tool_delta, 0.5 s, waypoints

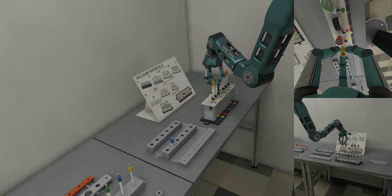R 285 465 1116, 2 100 2, 9 2 -100, 16, tips 0 -17 151, 14 8 151, -14 8 151. Base. Camera 674, -6 41 91, 99 15 0

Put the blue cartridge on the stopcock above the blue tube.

R500500493500500500506t500498501i503502501m497502501 B500500500
